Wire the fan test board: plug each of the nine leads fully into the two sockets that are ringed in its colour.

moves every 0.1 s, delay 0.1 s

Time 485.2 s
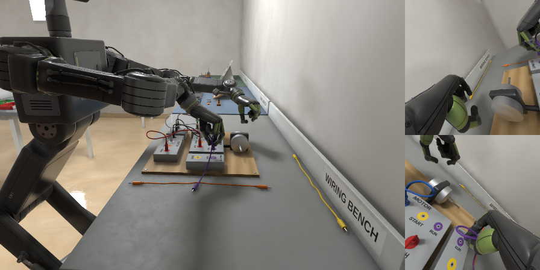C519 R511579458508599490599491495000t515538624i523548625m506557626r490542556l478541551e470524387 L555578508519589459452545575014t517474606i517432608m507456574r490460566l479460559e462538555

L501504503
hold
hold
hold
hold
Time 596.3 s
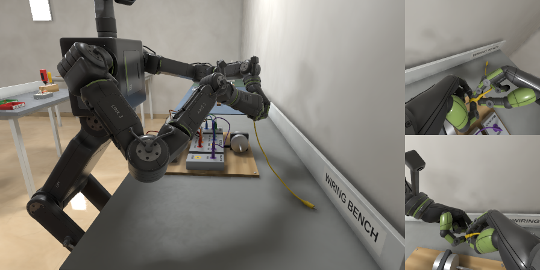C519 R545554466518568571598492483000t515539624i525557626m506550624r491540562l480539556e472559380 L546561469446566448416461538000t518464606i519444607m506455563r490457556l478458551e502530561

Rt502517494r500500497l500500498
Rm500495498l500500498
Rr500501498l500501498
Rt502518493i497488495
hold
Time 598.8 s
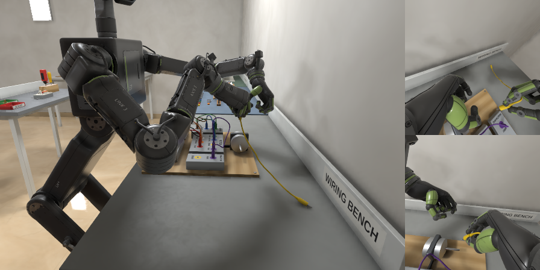C519 R534553459518584551596496473000t515540624i525557627m506549624r490544556l478542551e477553380 L552556478446566448416461538014t517473607i517432608m506456574r490460566l479461560e501528564

R466507498484508507500e518488516 L499502528
R467509500485507506500e521477512 L497508526
R470510501486507506500e527452503 L495511523
R471512501486507506500e532426504 L493515521
R471514499485508507500e530421515 L492518520
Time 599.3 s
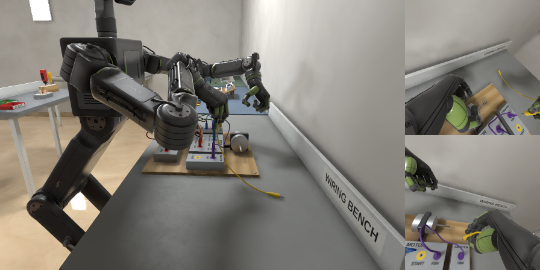C519 R515559458512597521591497459000t515540624i527556626m507549624r490544556l478542551e487541385 L551559493446566448416461538014t517473607i517432608m506456574r490460566l479461560e496529572

R471517499484508508500e525432528 L491522520
R472519501484509507500e520448540 L491522519e487508513
R475520501486508506500e514468542 L491522519e487506512
R480521501489506505500e509485535 L492521518e487506511
R486523500492504504500e506496526 L492524516e488509509
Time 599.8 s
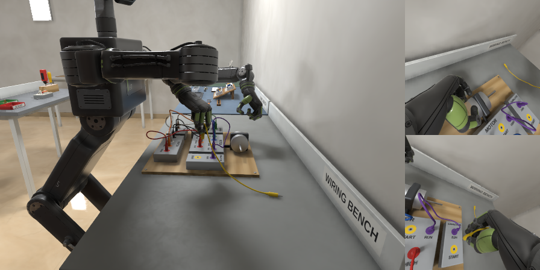C519 R500570457502600493585494447000t515541624i527557626m507547622r490544556l478542551e500510401 L547571505446566448416461538014t517473607i517432608m506456574r490460566l479461560e489533580

R492522499496502503500e503496517 L494522514e490508507
R497518499e501495511 L496518513
R499512499500500500500e501495506 L496512509
R499506499e500497505 L498506505
hold
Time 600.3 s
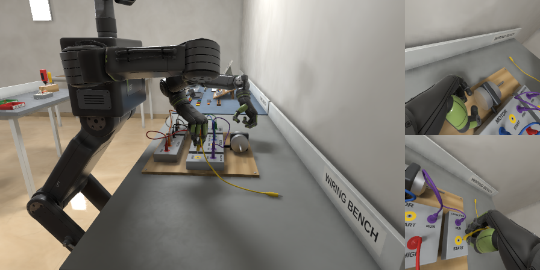C519 R497579456499599487583494445000t515541624i527557626m507547622r490544556l478542551e502507410 L545581512446566448416461538014t517473607i517432608m506456574r490460566l479461560e484537584

hold
hold
hold
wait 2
R499500499 L498498498
R499500498
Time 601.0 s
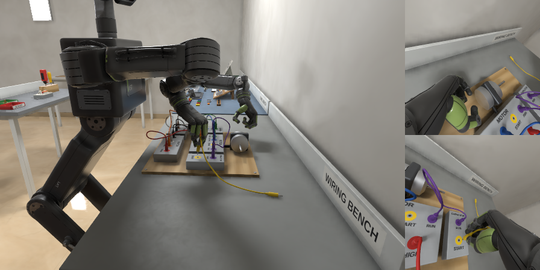C519 R498580456499599487583494445000t515541624i527557626m507547622r490544556l478542551e502507410 L545581512446566448416461538014t517473607i517432608m506456574r490460566l479461560e484537584

hold
hold
hold
R498500500500500498500
R498501501500500496500
R496503501500500494500 L499499499
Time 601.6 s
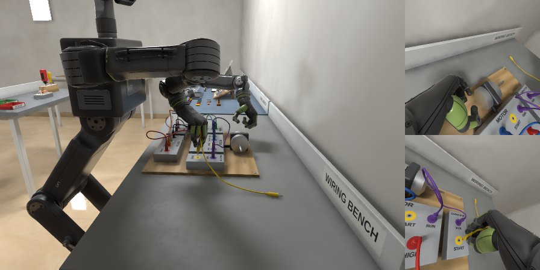C519 R497580456501599487583492445000t515541624i527557626m507547622r490544556l478542551e502507411 L545581511446566448416461538014t517473607i517432608m506456574r490460566l479461560e484537584

R496504502501500493500
R497504501501500494500
R497504500501500496500
R498504499
R499504498
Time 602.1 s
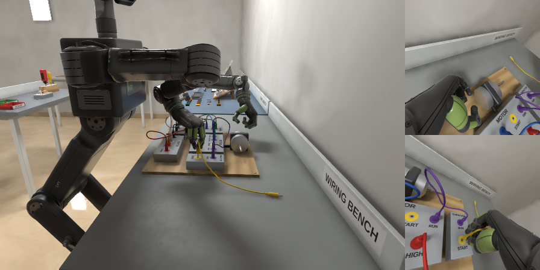C519 R497583457510599488582485445000t515541624i527557626m507547622r490544556l478542551e502510415 L545581512446566448416461538014t517473607i517432608m506456574r490460566l479461560e484537584

R499503498
hold
R499501499
hold
hold
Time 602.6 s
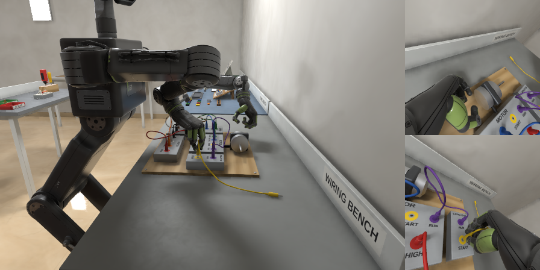C519 R497584457511599488582485445000t516541624i527557626m507547622r490544556l478542551e502511415 L545581511446566448416461538014t517473607i517432608m506456574r490460566l479461560e484537584

R498502499
R498503499
R498505498
R498506498499500501500
R498507498
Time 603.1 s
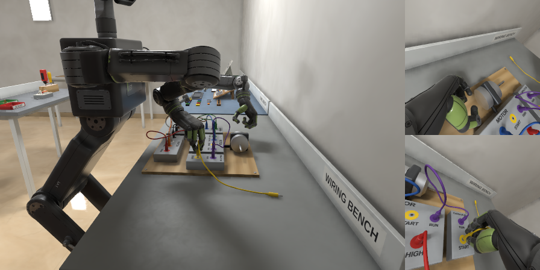C519 R496585457511599488582485445000t516541624i527557626m507547622r490544556l478542551e502512415 L545581511446566448416461538014t517473607i517432608m506456574r490460566l479461560e484537584

R498507499500500501500
R498507499
R498507498
hold
hold
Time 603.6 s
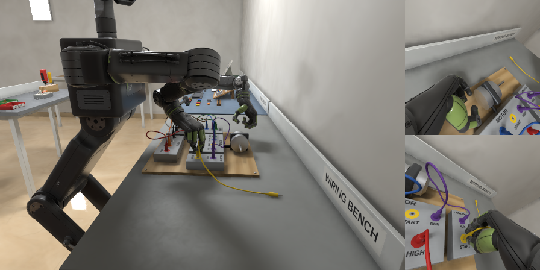C519 R497586457511599488582484445000t516542623i527558627m507546622r490544556l478542551e503513415 L544581512446566448416461538014t517473607i517432608m506456574r490460566l479461560e484537584

Ri494485495
Rt501511495i495490496m500501500r500499502l500499501
Rt500497499i496499498m501510502r500498505l501499503
R498505498t499487501i499506499m500517503r500496507l501498507
Rt499486502i499505499m500520504r500498507l500499505
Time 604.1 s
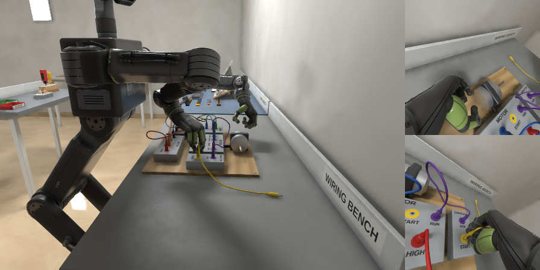C519 R496586457511599488582485445000t516541623i526561626m506549621r490542559l479541553e502513415 L545581511446566448416461538014t517473607i517432608m506456574r490460566l479461560e484537584

Ri499505499m500517503r500499505l500499502
Ri498502499m499506501r500501503l500500502
Rm499500500r500500502
Rm500497500
Rl500500501
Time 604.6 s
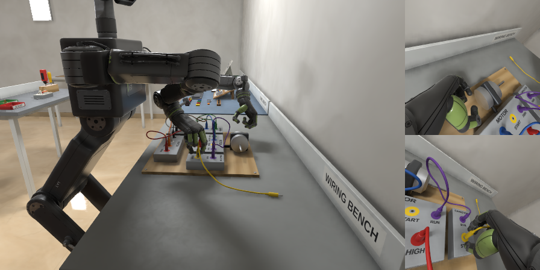C519 R496587457510599488582485445023t515528625i523566625m506567625r490540566l478540558e502514415 L545581511446566448416461538014t517473607i517432608m506456574r490460566l479461560e484537584

R500498499
R500497500
R499497500
R499497500l501499501
R500497499
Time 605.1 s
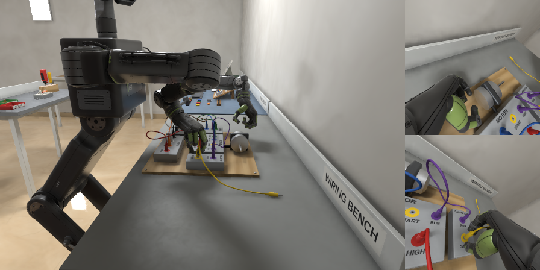C519 R496586457509599488582485445022t515528625i523566625m506565625r490540566l478540559e502513415 L545581511446566448416461538014t517473607i517432608m506456574r490460566l479461560e484537584

R500495499
R500493500
R500491501
R500489500500500499500
R500489500e500492500
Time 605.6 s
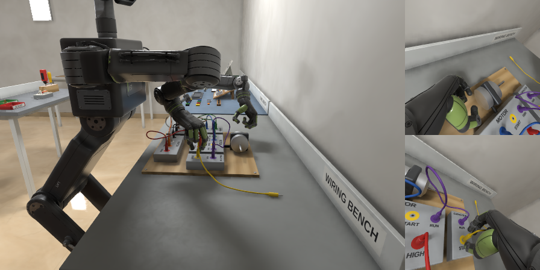C519 R497583458510599488582485445022t515528625i523566625m506565625r490540566l479539560e502511415 L545581511446566448416461538014t517473607i517432608m506456574r490460566l479461560e484537584

R499492500e500492501
R499496500
hold
hold
hold
R499500499
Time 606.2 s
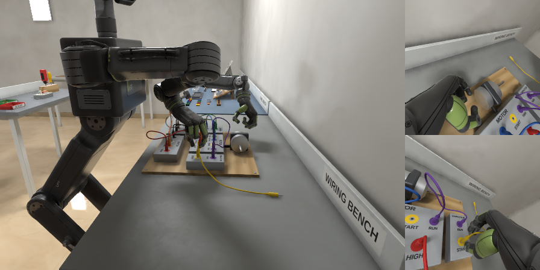C519 R497581458510599488582485445022t515528625i523566625m506565625r490540566l479539560e502509415 L545581511446566448416461538014t517473607i517432608m506456574r490460566l479461560e484537584

R499501498
R498501498
R498501498501500499500
hold
hold
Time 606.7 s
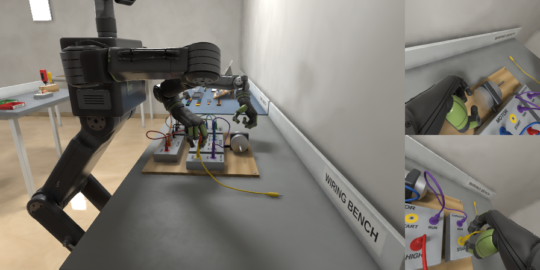C519 R497581457511599489582485445022t515528625i523566625m506565625r490540566l479539560e502509415 L545581511446566448416461538014t517473607i517432608m506456574r490460566l479461560e484537584

hold
Rt500506500i500497501m500495500
hold
Rt500506500i500496500m500495500
Rt500506500i500494500m500494500
Rt500505500i500494500m500495500
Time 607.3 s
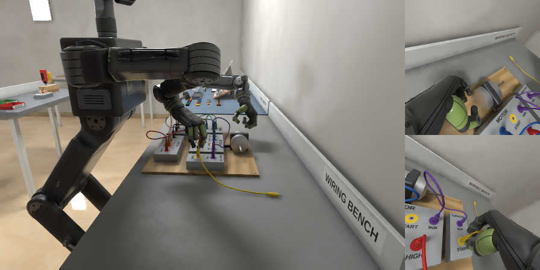C519 R497581457511599489582485445012t515534625i523562626m506560626r490540566l479539560e502509415 L545581511446566448416461538014t517473607i517432608m506456574r490460566l479461560e484537584

Rt500506500i500494500m500494500
Rt500506500i500494500m500494500
Rt500506500i500494500m500494500
Rt500506499i500493499m500494499
Rt500503499i500497499m500498499
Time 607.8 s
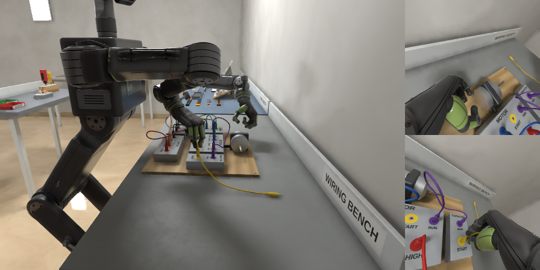C519 R497581457511599489582484445000t515541625i524554626m507551626r490540566l479539560e502509415 L545581511446566448416461538014t517473607i517432608m506456574r490460566l479461560e484537584

Rt500507497i499495498m499496498r500500498l500501499
Rt500508497r500500497l500500497
hold
Rt500504499r500500497l500500497
Rm500499500
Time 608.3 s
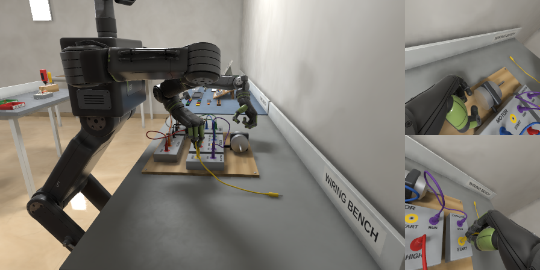C519 R497581457511599489582485445000t515545624i523550625m506549625r490540563l479539557e502509415 L545581511446566448416461538014t517473607i517432608m506456574r490460566l479461560e484537584

Rr500501498
Rl500501499
R499500499m500498499
R498502500
R498504500500500501500
R498505500
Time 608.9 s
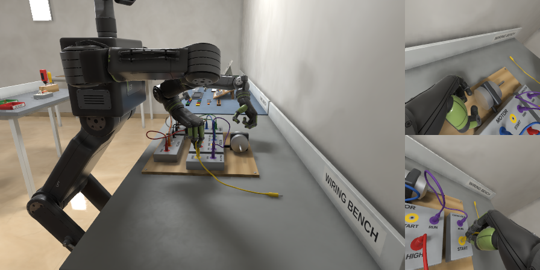C519 R497582458511599489582485445000t515545624i524550625m506549625r491541561l479540555e502510415 L545581511446566448416461538014t517473607i517432608m506456574r490460566l479461560e484537584

R498504499
R498504499
hold
hold
Rr499501499
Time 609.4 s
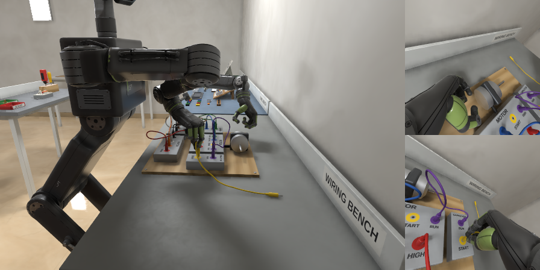C519 R497582458511599489582485445000t515544624i524551625m506549625r491541561l479540555e502510416 L544581511446566448416461538014t517473607i517432608m506456574r490460566l479461560e484537584

Rt500505498l500500499
Rt500506498
Rr500500499
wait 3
R497504499
R496504500r500501499
R495504501
Ri499497499l501500499
R496504500
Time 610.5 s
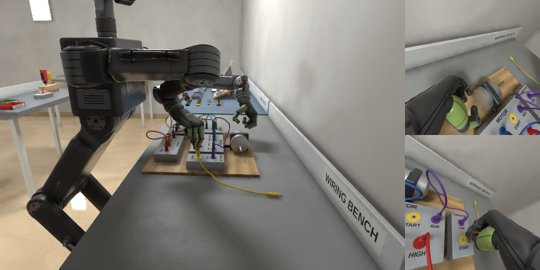C519 R496582458511599489582484445000t515544624i524551625m506549625r490542559l478540554e503511416 L545581511446566448416461538014t517473607i517432608m506456574r490460566l479461560e484537584

hold
hold
hold
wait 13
R497504498
hold
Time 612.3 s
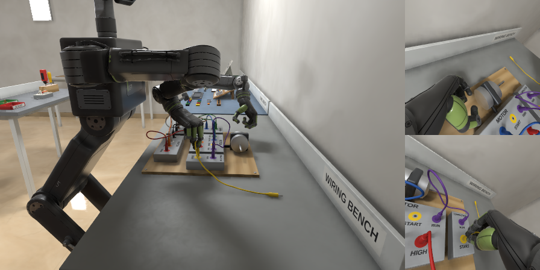C519 R496582459511599489582484445000t515544624i524551625m506549625r490542559l479540553e503511417 L545581511446566448416461538014t517473607i517432608m506456574r490460566l479461560e484537584

R497505498
R497505497
hold
hold
hold
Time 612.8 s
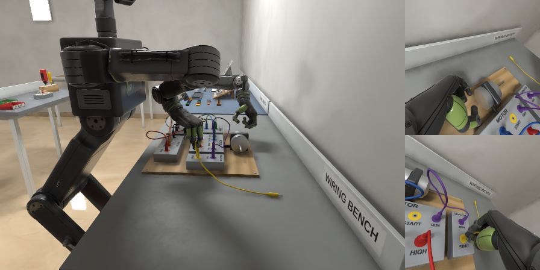C519 R496583459511599489582484445000t516545624i523550625m506549625r490542559l479540553e503511417 L544581512446566448416461538014t517473607i517432608m506456574r490460566l479461560e484537584

hold
R498505497
R499505497
hold
R499505497m500498499
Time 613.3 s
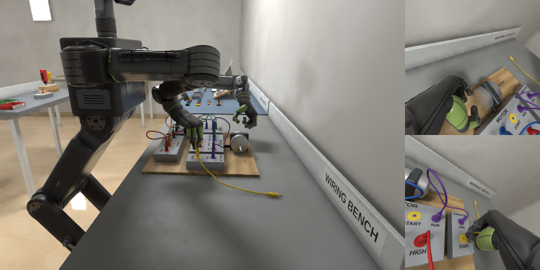C519 R496583458511599489582484445000t515545624i523549625m506549625r490542559l479540553e503511416 L544581512446566448416461538014t517473607i517432608m506456574r490460566l479461560e484537584

R499505497
hold
hold
R498505498t500505498
Rt501500499i500503500m500503499r500499502l500500501
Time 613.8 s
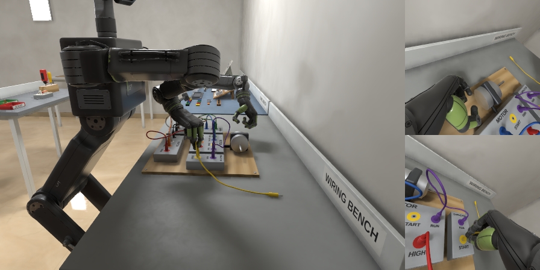C519 R496583458511599489582484445000t515544624i523549625m506549625r490542559l479540553e503511416 L545581511446566448416461538014t517473607i517432608m506456574r490460566l479461560e484537584

Rt500491500i501511501m500511500r500499505
Rt500485501i501512501m500516501r500500504l500499505
Ri502515501m500515501r500500504
Rt500491500i501514501m500512501l500499504
Ri500514502m501508501
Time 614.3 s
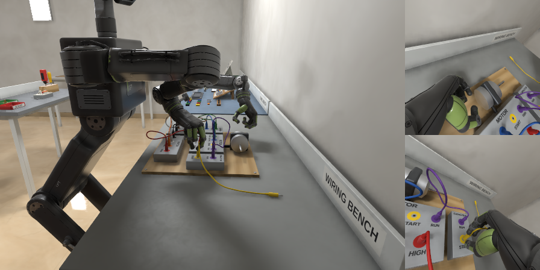C519 R496583458511599489582485445015t515531625i524558623m506564625r490541564l479539558e503511416 L545581511446566448416461538014t517473607i517432608m506456574r490460566l479461560e484537584

Ri500513502m500502500r500499501l500500501
Ri499504501m500498500r500499501
R499498500i500497500m500497500
Ri500495500r500500501
R499497500i500496500
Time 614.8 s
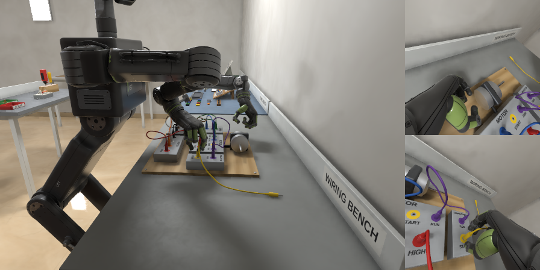C519 R496584458510599489582485445024t515528624i524568626m506566625r490540566l478539559e503512416 L545581511446566448416461538014t517473607i517432608m506456574r490460566l479461560e484537584

hold
R499498499i500499500
R499497499
R500496499
R501496498
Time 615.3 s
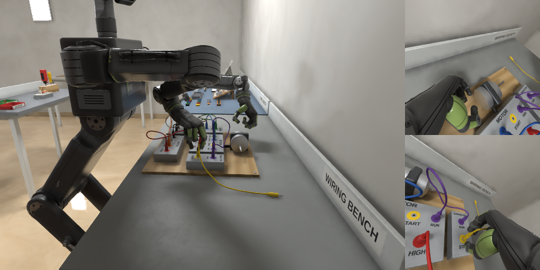C519 R496583458510599489582485445022t515528624i524566626m506566625r490540566l478539559e503511416 L545581511446566448416461538014t517473607i517432608m506456574r490460566l479461560e484537584

R501496497
R500496497500500499500
R500497498
hold
hold
hold
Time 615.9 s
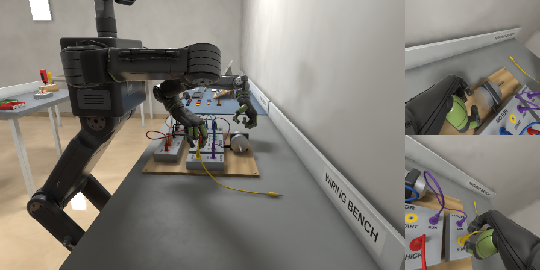C519 R497581457511599488582485445022t515528624i524565626m506566625r490540566l478539559e502510415 L545581511446566448416461538014t517473607i517432608m506456574r490460566l479461560e484537584

Rt500504500i500494500m500495500
hold
Rt500504500i500494500m500495500
Rt500504500i500494500m500495500
Rt500504500i500494500m500495500
Rt500504500i500494500m500494500
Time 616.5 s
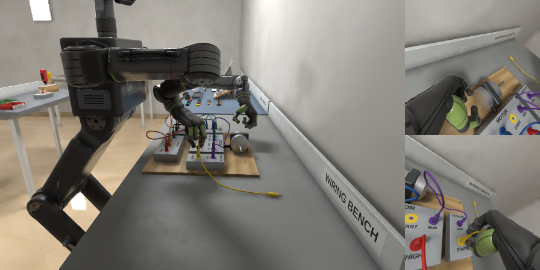C519 R497581457511599488582485445009t515533624i524557626m506559626r490540566l478539559e502510415 L545581511446566448416461538014t517473607i517432608m506456574r490460566l479461560e484537584

Rt500504500i500493499m500494499
Rt499504500i500493499m500494500
Rt499504500i500494499m500495500
Rt500504500m500495500
Rt500505500m500495500
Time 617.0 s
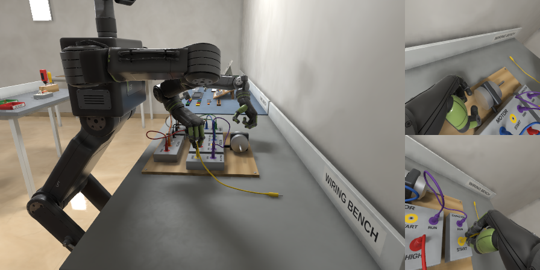C519 R497581457511599488582485445000t515539625i524549625m506551626r490540566l478539559e502510415 L545581511446566448416461538014t517473607i517432608m506456574r490460566l479461560e484537584

Rt500504499i499498499m500497499r500500499
Rt500507498i498496499m499496498r500500497l501500498
Ri499497499
Rr500500497l501500497
Rm500498499r500500497
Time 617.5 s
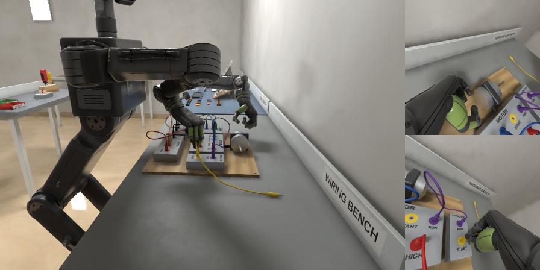C519 R497581457511599488582485445000t515542624i523546624m506547625r490540564l479539558e502510415 L545581511446566448416461538014t517473607i517432608m506456574r490460566l479461560e484537584

Rl500501498
R499500499r500501498
R499501500
R499503500500500501500
R499505500
R499505499
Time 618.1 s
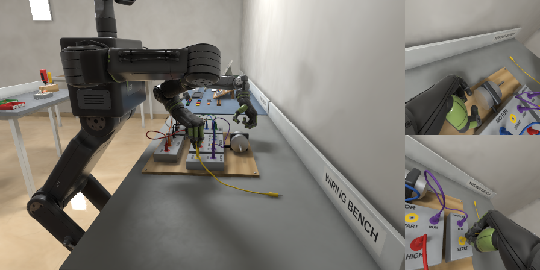C519 R497582458510599488582485445000t515542624i524546624m506547625r490541561l479540555e502510415 L545581511446566448416461538014t517473607i517432608m506456574r490460566l479461560e484537584

R498503499
R498503499
hold
hold
Rt501506498m500497499l500500499
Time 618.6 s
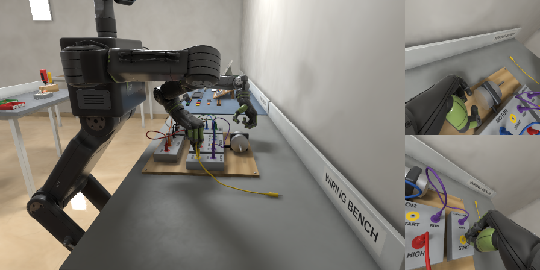C519 R497583458510599488582485445000t515541624i524547625m506547625r490541561l479540555e502511415 L545581511446566448416461538014t517473607i517432608m506456574r490460566l479461560e484537584

Rr500500499
hold
hold
R498501500
R497502500r499501499l500501499
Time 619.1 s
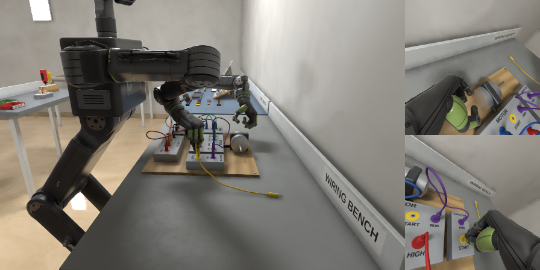C519 R497583458510599488582485445000t515541624i524547625m506547625r490541560l479540554e502511415 L545581511446566448416461538014t517473607i517432608m506456574r490460566l479461560e484537584

R497502500
R497501500
hold
hold
hold
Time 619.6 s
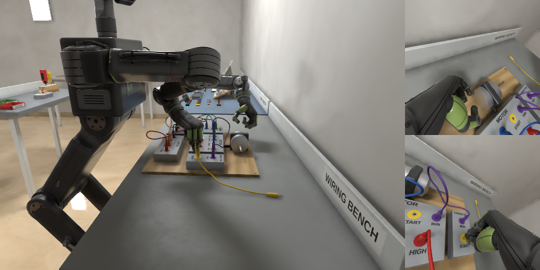C519 R496584458510599488582485445000t515541624i524547625m506547626r490542559l478541553e503512416 L545581511446566448416461538014t517473607i517432608m506456574r490460566l479461560e484537584

hold
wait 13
R498499499
R498500500
R498500500
hold
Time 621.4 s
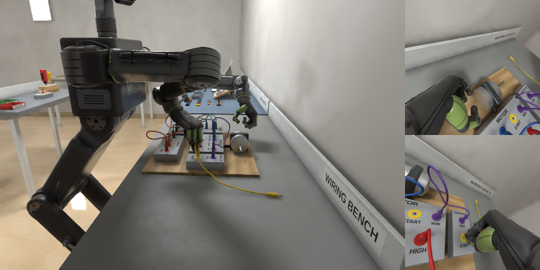C519 R496584458510599488582485445000t515541624i524547625m506547626r490542559l478541553e503512416 L545581511446566448416461538014t517473607i517432608m506456574r490460566l479461560e484537584

R498499499
hold
hold
hold
hold
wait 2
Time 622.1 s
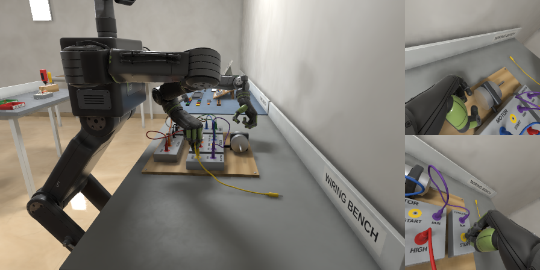C519 R495584458510599488582485445000t515541624i524547625m506547626r490542559l478541553e503512417 L545581511446566448416461538014t517473607i517432608m506456574r490460566l479461560e484537584

hold
hold
hold
hold
hold
hold
hold
hold
hold
hold
R499500499
hold
hold
R499500499
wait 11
Rt500501499i500503500m500503499r500500502l500500501
Rt500492500i500511502m500513501r500499505l501499504
Rt500487500i500516501m500514500r500500504l500499504
Ri501516501m500516500r500501503l500500503
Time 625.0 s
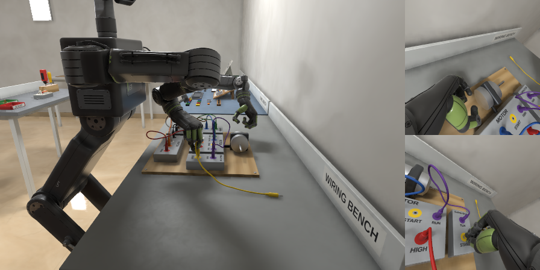C519 R495584458510599488582485445000t515538624i524550626m506553625r490541562l478540556e503513417 L545581511446566448416461538014t517473607i517432608m506456574r490460566l479461560e484537584

R500500499500500500500i501516499m500514500r500500502l500500502
Ri501516499m500513501
Ri500516500m501512502 L500499498
Ri499515501m501511503r500499501
Ri499514503m501511504l501499501
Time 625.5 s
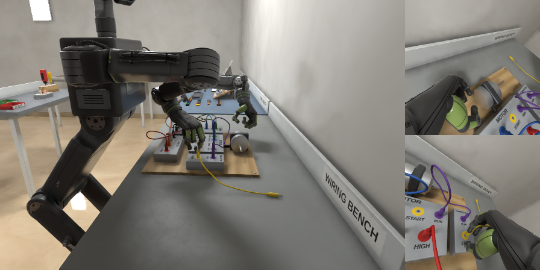C519 R494584459509599489583486446018t515529624i524561622m505563622r490541565l478540558e503513417 L544581512446566448416461538014t517473607i517432608m506456574r490460566l479461560e484537584

Rm502511505r500499501
Rm502511505
Ri498512504
R503501495i498512504
Rm503511504
